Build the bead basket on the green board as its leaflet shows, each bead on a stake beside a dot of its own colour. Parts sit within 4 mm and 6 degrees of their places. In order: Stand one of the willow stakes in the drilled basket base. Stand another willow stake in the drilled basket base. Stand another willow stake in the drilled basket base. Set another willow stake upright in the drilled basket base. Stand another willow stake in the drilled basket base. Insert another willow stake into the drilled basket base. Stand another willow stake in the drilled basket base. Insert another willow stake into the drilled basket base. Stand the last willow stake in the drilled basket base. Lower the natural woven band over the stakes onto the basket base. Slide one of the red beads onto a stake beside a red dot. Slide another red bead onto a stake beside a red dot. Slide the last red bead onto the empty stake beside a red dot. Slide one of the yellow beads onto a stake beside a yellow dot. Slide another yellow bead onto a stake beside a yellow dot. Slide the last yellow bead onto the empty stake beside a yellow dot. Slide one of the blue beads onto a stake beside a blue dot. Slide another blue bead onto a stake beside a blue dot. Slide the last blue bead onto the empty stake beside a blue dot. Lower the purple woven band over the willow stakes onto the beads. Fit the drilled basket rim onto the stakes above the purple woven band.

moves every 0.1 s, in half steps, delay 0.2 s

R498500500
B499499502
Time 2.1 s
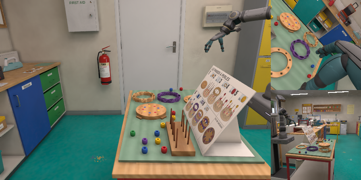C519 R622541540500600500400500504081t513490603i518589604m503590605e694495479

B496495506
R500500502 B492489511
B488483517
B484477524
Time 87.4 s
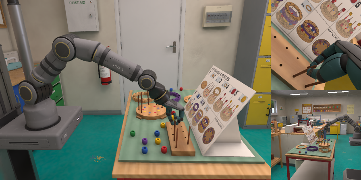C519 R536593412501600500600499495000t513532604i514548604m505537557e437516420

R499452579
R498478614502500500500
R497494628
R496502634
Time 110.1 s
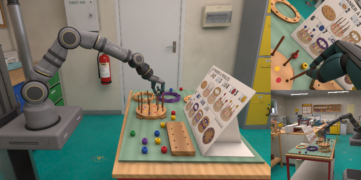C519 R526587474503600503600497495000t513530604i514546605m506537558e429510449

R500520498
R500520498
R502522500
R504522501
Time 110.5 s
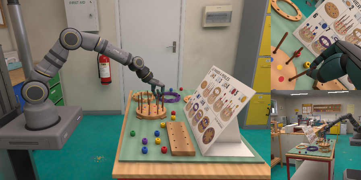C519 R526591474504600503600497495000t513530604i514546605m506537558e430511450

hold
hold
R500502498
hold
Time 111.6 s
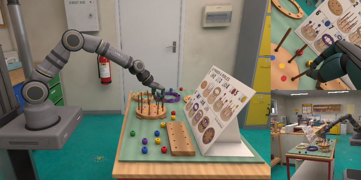C519 R527595475504600503600497495000t513530604i514547605m506537558e432513451

Rt500497500i499505500m500500502
Ri499505500
Rt500498500
Rm500500502
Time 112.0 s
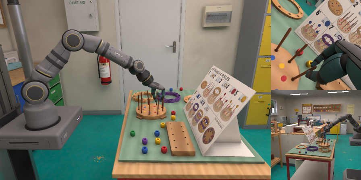C519 R527595475504600503600497495005t512526604i513551605m506537558e432513451

R500488500
R500470500m500500502
R500452500
R500446498
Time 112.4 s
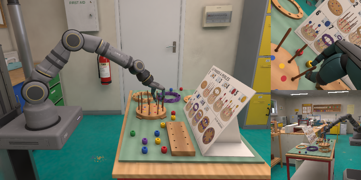C519 R527594475504600503600497495008t512525604i513554605m506537561e432513451

R500454498
R500470498
Rm500500501
hold
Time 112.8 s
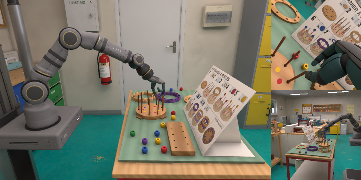C519 R527586475504600503600497494008t512525604i513554605m506537562e430510450

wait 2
Rt500499501i500502501
Rt500491502i500511502m499501510
Rt500479502i503522502m498509527
Rt500470500i506529499m498534540
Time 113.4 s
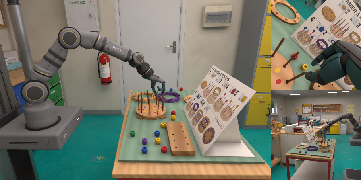C519 R527585475504600503600497495009t512524605i513555606m506537563e429510449

Rt501473497i506525497m500549532
Ri505515497m501540516
Rt500492498m502526502
hold
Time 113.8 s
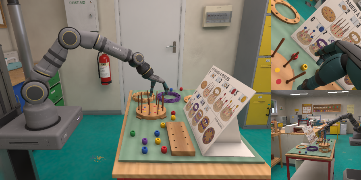C519 R527585475504600503600497495072t513495605i518586605m504573605e429510449

hold
hold
R494476509500498500500t500505501i500492501m500493500
R485458526500494500500t500511501i500486501m500487500
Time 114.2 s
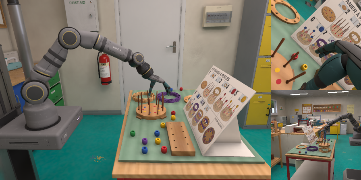C519 R527585475504600503600497495081t512490603i520589604m505589605e429510449

R468462561498486500500t500514501i500486501m500487500
R451486594498478500500t500513500i500488500m500488500
R440512619498472502500t500511500i500488500m500488500
R434526628498470502500t500512500i500489500m500488500
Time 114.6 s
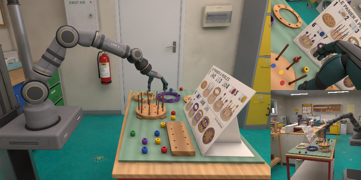C519 R524580480504600503600496499062t513501605i520575605m505577605e427508449

R434530630498468502500t500513500i500490500m500488500
R434532630498468502500t500504500i500499500m500499500
R434532630498468502500t500504500i500498500m500499500
R434530630498468502500i500497500m500497500
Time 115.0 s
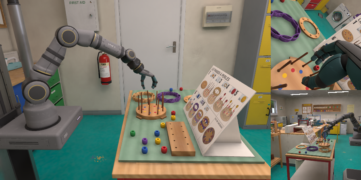C519 R514584501503600502599497516035t513515605i520562606m505563605e425508455

R434532630498468502500t500501500i500498500m500498500
R434538628500470502500t500504499i500497499m500497499
R441558615500474502500t500501500i500499500m501500500
R451580596500478502500t500504500i500497500m500498500
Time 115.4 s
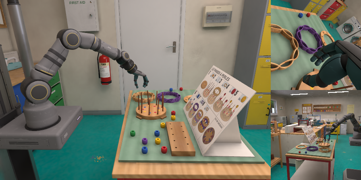C519 R503589522502600500594498533032t513517605i520561606m505562605e424512462

R467588565500484502500t500501500i500500501
R481582537500490500500t500503500i500499500
R491556515t500499500i500501500
R497530504t500499500
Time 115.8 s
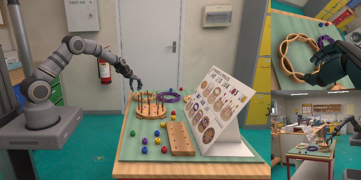C519 R495602537500600499590500544027t513520604i520559606m505560605e425519471

R500510500
hold
hold
hold
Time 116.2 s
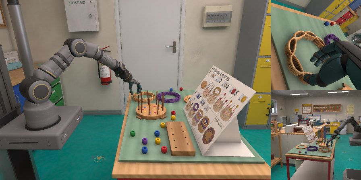C519 R495607539501600499589500545028t513519604i520559606m505560605e426522474

R498514498
R496530499502498502500
R496542499
R498544500
R500536498
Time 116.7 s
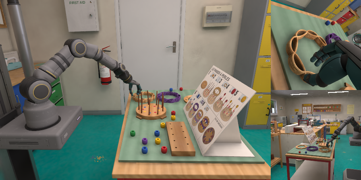C519 R494610539500600500589500545028t513519604i520560606m505560605e426523474

R500528498
hold
hold
hold
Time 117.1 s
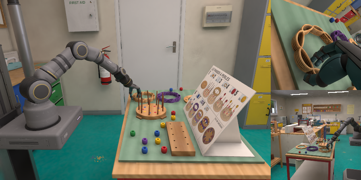C519 R494616539500600500589500546028t513519604i520560606m505560605e427526476

Rt500503500i500496500m500498500
Rt500505500i500494500m500496500
Rm500496500
Rt500504500i500494500m500496500
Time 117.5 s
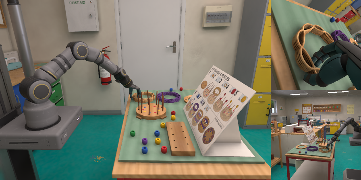C519 R494616539500600500589500546026t513520604i520558606m505559605e427526476

Rt500504500i500494500m500496500
Rt500504500i500494500m500496500
Rt500504500i500494499m500496500
Rt500504500i500493499m500496500
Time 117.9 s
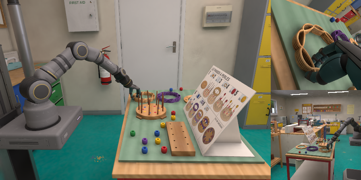C519 R494616539500600500589500546014t513525604i520551606m505554605e427526476

Rt500499500i500499499m500496500
Rm500496501
Rm500497500
Rt500508498i499496499m500499499
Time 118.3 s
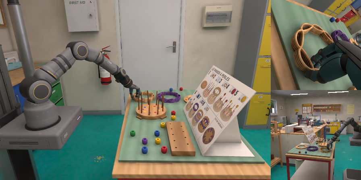C519 R494616539500600500589500546010t513526605i520548605m505549605e427526476

Rt501513497i499494499m500498498
Rt501510497i499495499m500499498
R500496498t501509498m500497498
R500480498i499495498m500496498
R500458498t500509497
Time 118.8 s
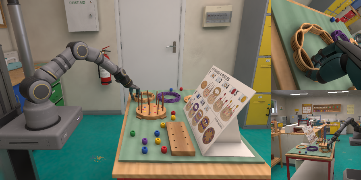C519 R494616539500600500589500546008t513528604i520547605m505549605e427526476

R500426498
R500400498t500510497m499495498
R501378496e492452458
R501366494500502500500i499495498e488452455
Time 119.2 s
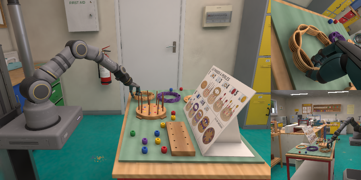C519 R494611539500600500589500546008t513528604i520546605m506550605e426524475

R505368476500512498500t501510497e480452457
R508382459500524498500t502511497i499494498m500494497e472454464
R510420437501536496500t502512497
R515454425501544496500m499493497
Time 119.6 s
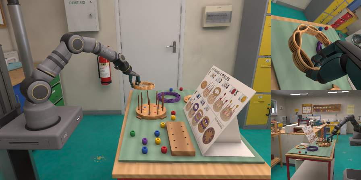C519 R494591538500600500590500544007t512528604i520546605m505550605e424516468

R516484418499548496500
R517496416499550496500i499493497
R517500414499550496500
R517500414499550494500
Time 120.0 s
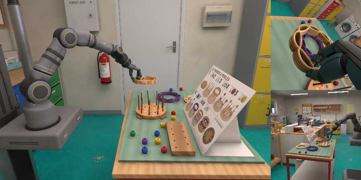C519 R496581527502600501597498524007t513528605i520547605m505549605e419510464

R517500414499550494500
R517502416499550494500
R517502416501550496500
R516500418501548496500
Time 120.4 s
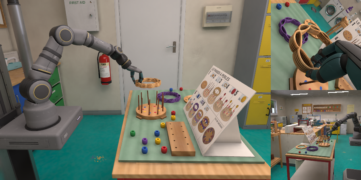C519 R499582514505600499600495496007t513528605i520546605m505549605e416508463

R514500427501542496500
R511500443499532496500
R507500463498520498500
hold
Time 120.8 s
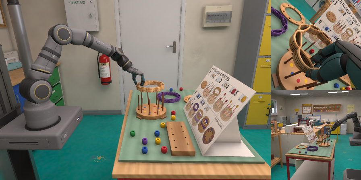C519 R502582501507600498595493470007t513528605i520546605m505549605e415507463

hold
R502498498500502500500
hold
R500500498
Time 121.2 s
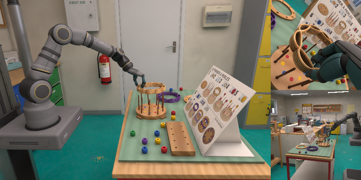C519 R502582496508600497592491462007t513528605i520546605m505549605e415507463

hold
hold
R500498498
R501504496502498500500
R500516492506496503500
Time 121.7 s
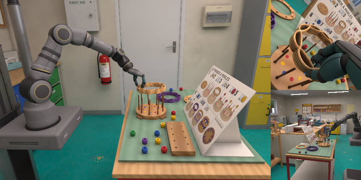C519 R502582496508600497592491461007t513528605i520546605m505549605e415507463

R500526488507496505500
R500528488
R500524490
R499516494
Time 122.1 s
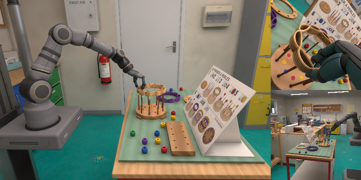C519 R502585496506600499592494462007t513528605i520546605m505549605e415507462

R501510496502500500500
R500508498
R502506498
R504504499
